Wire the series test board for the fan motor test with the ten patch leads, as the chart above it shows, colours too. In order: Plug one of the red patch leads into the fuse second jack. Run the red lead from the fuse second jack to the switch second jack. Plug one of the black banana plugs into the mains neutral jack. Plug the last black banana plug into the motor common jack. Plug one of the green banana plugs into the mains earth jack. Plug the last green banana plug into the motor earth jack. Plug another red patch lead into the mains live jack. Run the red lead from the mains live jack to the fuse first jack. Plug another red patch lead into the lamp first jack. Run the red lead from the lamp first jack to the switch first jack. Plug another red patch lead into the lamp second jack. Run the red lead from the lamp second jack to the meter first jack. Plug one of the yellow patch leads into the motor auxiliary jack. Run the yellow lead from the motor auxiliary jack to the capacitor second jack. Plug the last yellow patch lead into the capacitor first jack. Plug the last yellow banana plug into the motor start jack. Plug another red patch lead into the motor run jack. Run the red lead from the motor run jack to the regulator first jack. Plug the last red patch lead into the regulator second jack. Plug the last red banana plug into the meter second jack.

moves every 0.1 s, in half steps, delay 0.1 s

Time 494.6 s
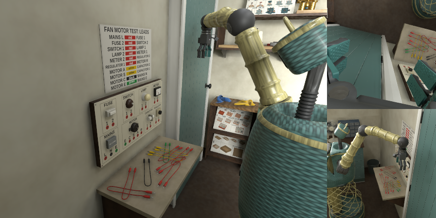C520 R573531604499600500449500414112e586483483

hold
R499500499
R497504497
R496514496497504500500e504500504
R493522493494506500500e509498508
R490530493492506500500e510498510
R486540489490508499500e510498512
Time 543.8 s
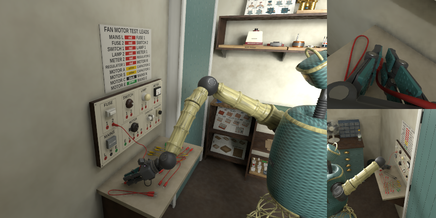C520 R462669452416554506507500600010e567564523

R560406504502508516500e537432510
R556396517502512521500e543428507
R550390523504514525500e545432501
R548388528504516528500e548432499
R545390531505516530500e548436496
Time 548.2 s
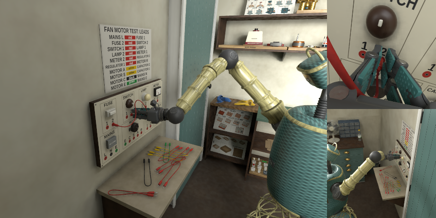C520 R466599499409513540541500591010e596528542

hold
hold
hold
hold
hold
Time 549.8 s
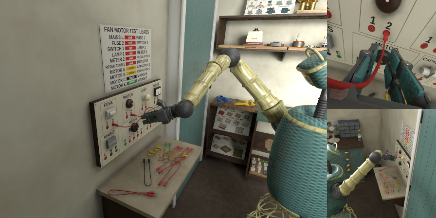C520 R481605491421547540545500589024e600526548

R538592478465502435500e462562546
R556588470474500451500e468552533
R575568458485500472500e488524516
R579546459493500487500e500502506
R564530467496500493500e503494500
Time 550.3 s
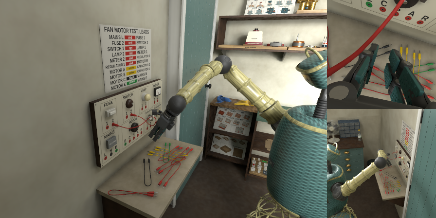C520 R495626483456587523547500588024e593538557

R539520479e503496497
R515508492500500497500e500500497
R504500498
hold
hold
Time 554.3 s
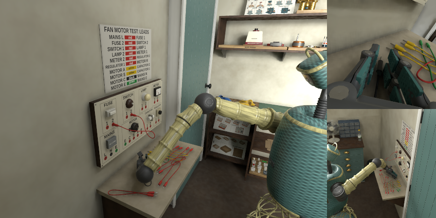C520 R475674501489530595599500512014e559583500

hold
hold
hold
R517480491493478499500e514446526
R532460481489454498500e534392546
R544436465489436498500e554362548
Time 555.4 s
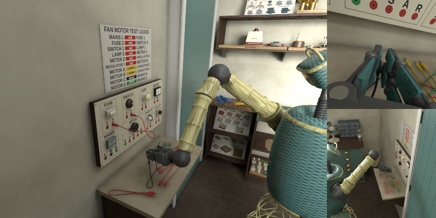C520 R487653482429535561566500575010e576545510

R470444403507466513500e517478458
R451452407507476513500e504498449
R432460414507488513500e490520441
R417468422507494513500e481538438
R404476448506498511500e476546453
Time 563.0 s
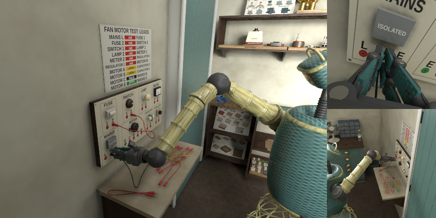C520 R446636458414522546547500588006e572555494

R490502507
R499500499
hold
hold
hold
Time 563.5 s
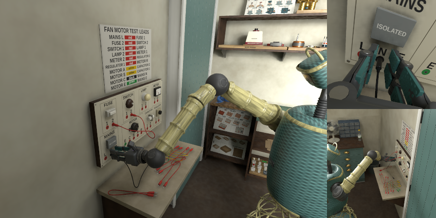C520 R445636459414520546547500588024e571555494

hold
hold
R519500488
R543500477
R567496467e519470488
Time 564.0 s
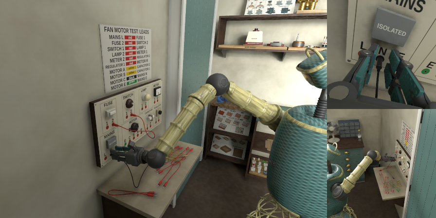C520 R446636458414520546547500588024e572555494

R581496461e522468488
R596496453e514476505
R609498446e512480508
R613504458497508497500e515478495
R614516478496516493504e517482485
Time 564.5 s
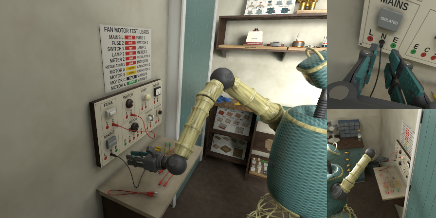C520 R470636446413520546547500589024e576547493

R597536525494530489500e501498501
R573554571490544485507e484518520
R540566601488554486500e468540531
R515568607491560492504e460558528
R491564609497564497500e455574518
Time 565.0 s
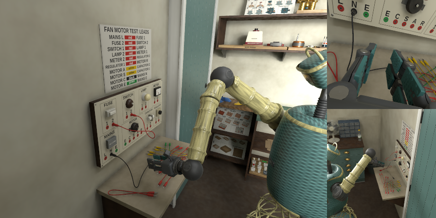C520 R493646456433532567571500571031e575548496

R471560610503566500500e451588511
R459560610504564501500e452596510
R459560605506556503500e456596511
R473552584504536501500e468574517
R486538558503516500503e484540520
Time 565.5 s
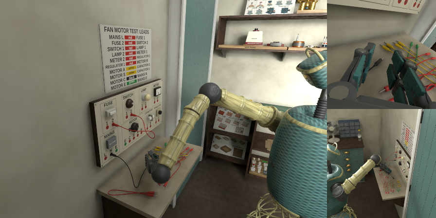C520 R486663485480531593598500521035e563571500

R495520531
hold
R499500501
hold
hold
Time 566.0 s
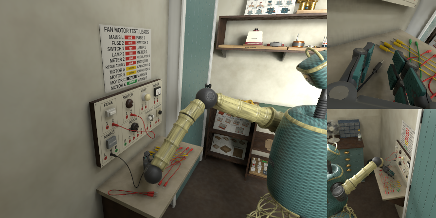C520 R484668493487530594599500514038e561576503

hold
hold
hold
R499510507500500500497
R496518516
R495524520500500500497
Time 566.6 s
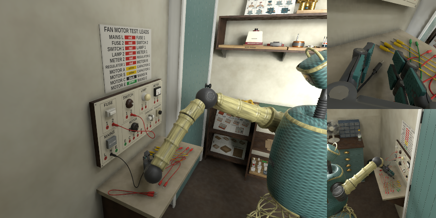C520 R484669493487530594599500514038e561577503

R496522519
R499516510
R500510503
hold
hold
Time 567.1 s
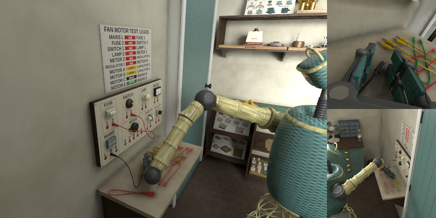C520 R483674497487530594599500514032e560580504

R500500500500500500467
hold
hold
hold
hold
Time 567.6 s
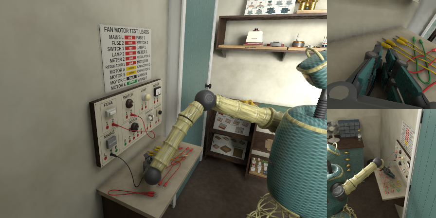C520 R483674497487530595599500514011e560580504

R500500500
hold
hold
R511478486494478500500e515454522
R523452472489452498500e534404540
R534422461489434495500e555370549
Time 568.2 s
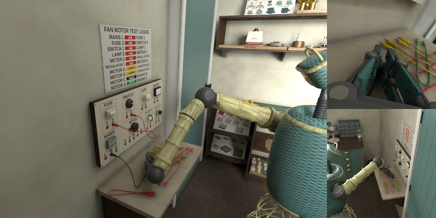C520 R484672495476532592597500525010e561576506

R538408451493426496500e569362552
R537402447500428500500e573372542
R528402450507434507500e572392529
R496406463515440517500e560418518
R460418484516448524500e542448517
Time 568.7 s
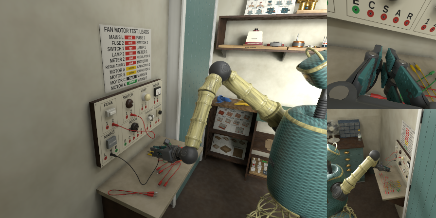C520 R493646482425531558561500579010e579542516

R424448514513464521500e515484522
R406476535509482514500e491512524
R415492541503492508500e485522522
R439498533e488518516
R468498519e492512509
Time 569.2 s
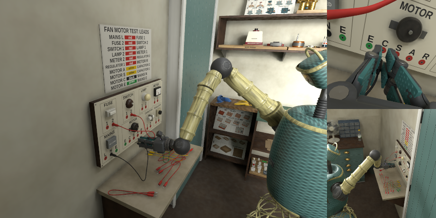C520 R473636488410516541542500591010e582538522

Re496504504
hold
R500500500
hold
hold
R499500499
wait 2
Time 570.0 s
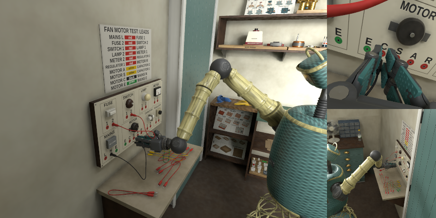C520 R471636489410515541542500591010e581540523

hold
R483500509494504486500
R469500518491508475500
R472498518492504482500e504500525
R483498509496500493500e501504517
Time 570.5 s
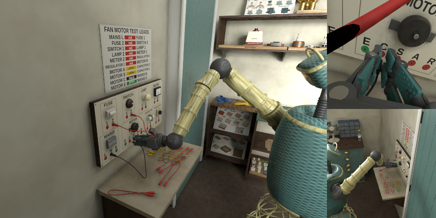C520 R466636492414527543545499589010e582539524

R489498506e499506507
R489498506e497504503
Re497504503
hold
hold
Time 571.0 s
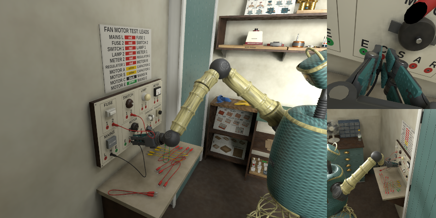C520 R464636493414529543545500589010e581540527

hold
R496500502506500511500
R494500503509500520500
R496502502511500524500
R497502500511500521500
R493502502506500514500
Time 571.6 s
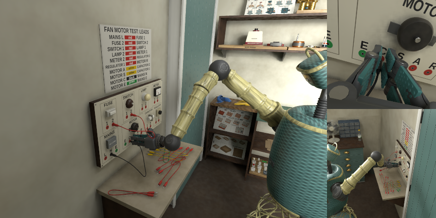C520 R464637493412517544545500589010e580542523

R487500505
R483498509e493510507
R476498511e493510510
R472500515
R472502515
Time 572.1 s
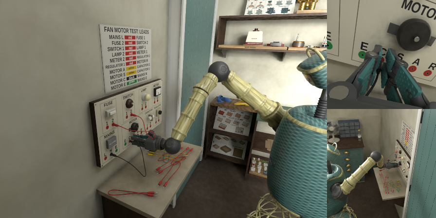C520 R464637493411512545545500589010e578543522

R478502512
R474502514
hold
R478502512
R490502505
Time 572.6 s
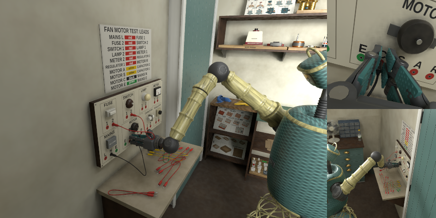C520 R462637494411513545545500589011e578544522

R499502501502500504513
R500502500
R501502499
R501500496501498501500
hold
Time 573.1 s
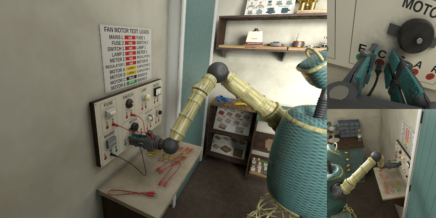C520 R461637494411511545545500589024e578544521

hold
hold
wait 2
R503498503
Re500502508
hold
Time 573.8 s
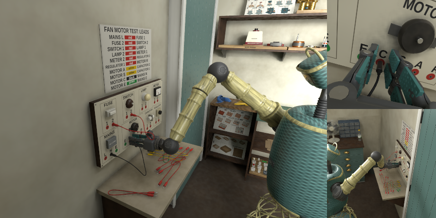C520 R462637494411510544544500590024e578544521

hold
hold
R522500488
R545500479
R565496465e515478487
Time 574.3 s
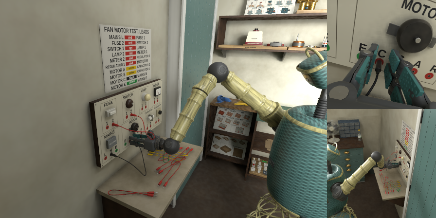C520 R464637493411510544544500590024e578544521

R579494457e518474484
R592496452e520472475
R600496449499502499500e523468472
R607498450497502492500e526466484
R606500463491502480500e537456499
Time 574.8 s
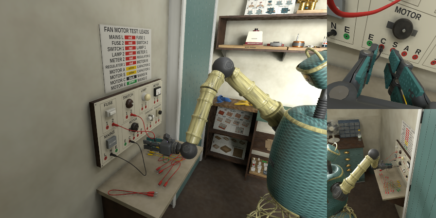C520 R486636482411511544544500590024e584536516

R590508497480504457500e566430521
R570514528470504436503e585420555
R549518544464504428500e574448605
R529524554462502426500e544492646
R510538565462502426500e515534665
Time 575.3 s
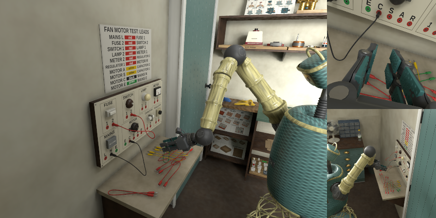C520 R508639482426555539546499589027e600521527

R494554577461502428500e488576670
R484574575466502437500e469602649
R481594564473500453500e458606606
R484596543482500469500e459586561
R492576517e468554522
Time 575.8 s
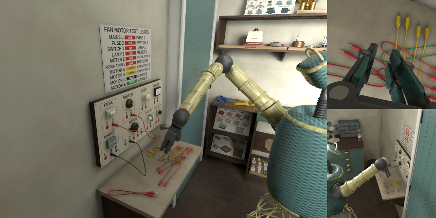C520 R507656500471595515547500588027e596540565

R500548503
R501522499500500500500
hold
hold
hold
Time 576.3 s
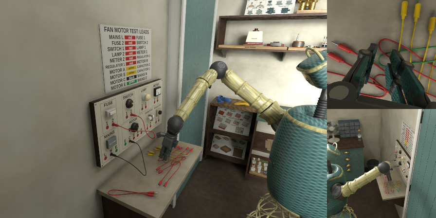C520 R506668503477597512547500588027e591548568

R500500497
R500500497
R500500497
R500500497
hold
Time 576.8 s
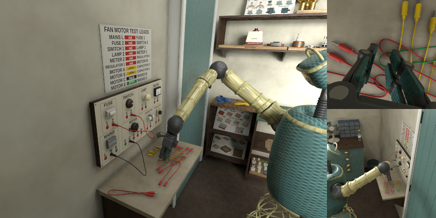C520 R506668502477597512547500588027e591548567

R500500500
hold
R500500500501498501487
R499512501505496510500
R497524503509492517500
R496526502506494514500
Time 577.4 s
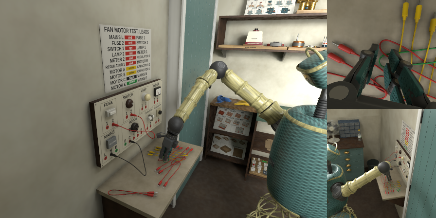C520 R506669503474596513546500589014e591547566

R493522502503498506500
R494516503
R496510502500500500486
R499504501
R500502500
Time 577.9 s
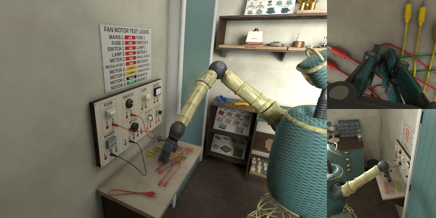C520 R504674503468594516543500590014e589547563

hold
R500500497
R500484492500506500500e503496497
R501464479499514499500e504486487
R500452456498532496500e495478459
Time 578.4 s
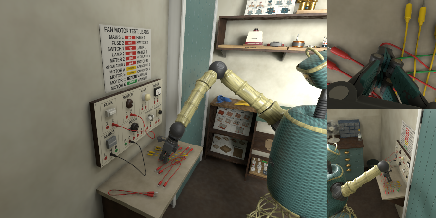C520 R504674503468594516545500589000e589547563

R499450431496548493500e482478431
R499454419494558492500e479482420
R502450422494562495500e483482421
R508442430496562496500e492478429
R512432437494562497500e501472438
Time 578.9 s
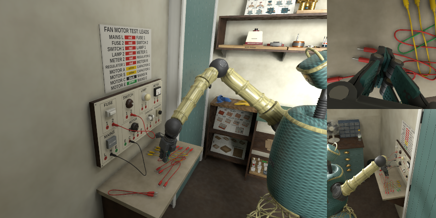C520 R504660486482596523579500561000e585541546

R516424451496562499500e513464449
R519416465499558499500e521460457
R522414480500554500500e529460469
R522412491500550500500e533460479
R521410501500544500500e536460488
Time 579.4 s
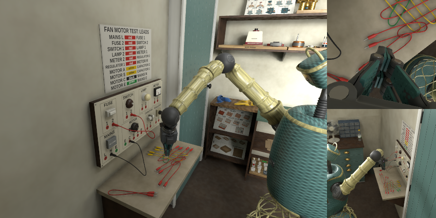C520 R509639474497597525599500510000e590532533

R520410508501540499500e537462493
R520408514501540499500e538464497
R519412515500538500500e538466500
R515426514500530500500e531474499
R510446510501522499500e521482498
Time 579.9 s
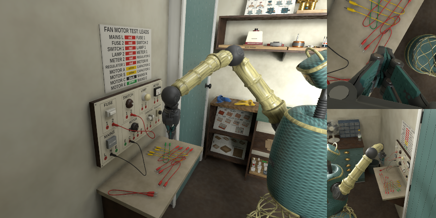C520 R514614475507597524596500471000e600521531

R504472504501512499500
R501492501
hold
hold
R495526514500476500510
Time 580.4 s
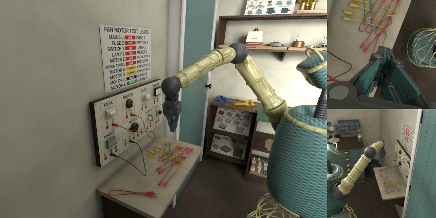C520 R516607476510597524592500461000e603518531

R487554532500448500511
R480580547500426500500
R478594553500410500506e478544581
R479600554500404500500e477554594
R478604556500402500506e480562597
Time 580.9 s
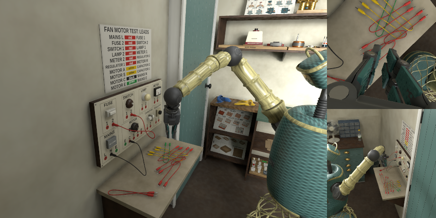C520 R512623485497597526599500512017e600525543

R478606553499404499500e484566595
R479608552499408499504e486572594
R483610547500422500500e484572581
R487610537499438501500e481570564
R493592519499464501500e480554536
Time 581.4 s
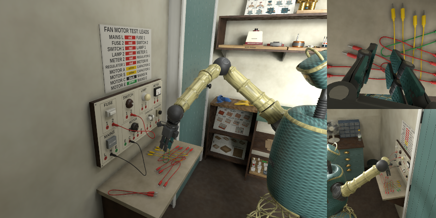C520 R507653500480597515556499583028e594543568

R497568506499486501500e482534510
R500536500e490516499
Re497504500
hold
hold
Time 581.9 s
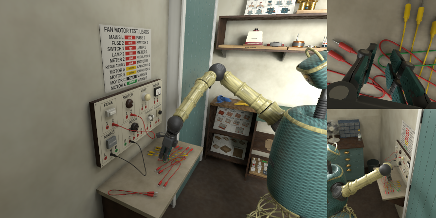C520 R506668503477597511542500591028e591552572

R496518499500496500485
R491534497500492500500
R492536500
R493526502
R496516502501498501500e493514502
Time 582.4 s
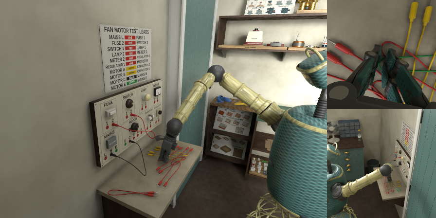C520 R505673503477597510539500592012e588554571

R499510501e494512503
R499508501500500500500e496508502
R499508501500500500487e497502497
hold
hold
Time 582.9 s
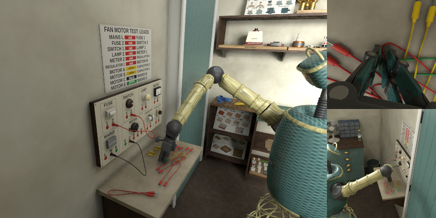C520 R504675503476597509538500593013e588556572

hold
R500506503
hold
hold
R503494503
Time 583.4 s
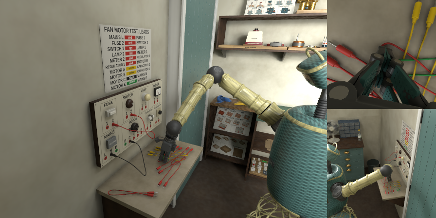C520 R504675503476597509538501593000e587556572

R506482500503508500530
R506470500500544500500e502472472
R504466498500576500500e494466453
R501478499501558501500
hold
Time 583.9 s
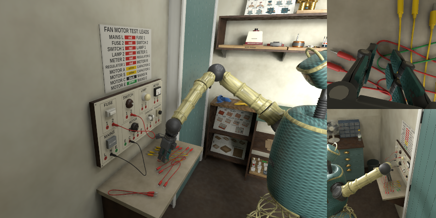C520 R505670503480597516564500577030e588551566

hold
R499500499
hold
hold
hold
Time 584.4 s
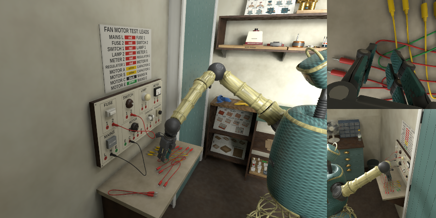C520 R505669502481597518570500571030e587550564

R501498501
hold
R501498501
R501498501
hold
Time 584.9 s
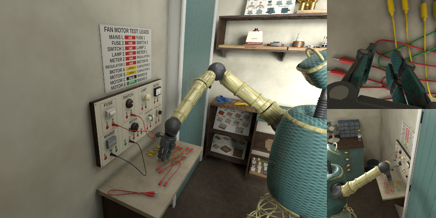C520 R505669503481597518570500571030e587550564

hold
hold
R499514499504498504483
R497528497510496510500
R497530497
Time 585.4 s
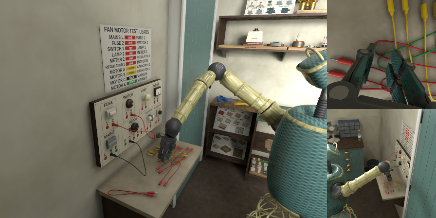C520 R505671503479596520570500572025e587549563

R496524502503500503500
R497516506
R499512504
Re497510506
hold
